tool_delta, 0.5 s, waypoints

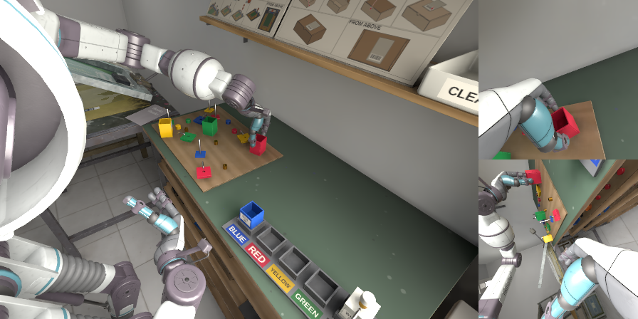R -229 488 434, -70 -50 51, 10 64 76, 119, tips 21 -14 152, 30 130 154, 6 130 155. L 88 543 802, 0 100 0, -55 0 -84, 37, tips 21 -18 153, 22 -98 155, 9 -55 92. Base. Camera 1395, 2 63 78, 100 -3 0

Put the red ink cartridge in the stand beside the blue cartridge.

Rt500500500i500500500m500500500 L500500500500500500489t500492500i500509500m500500500 B500500500
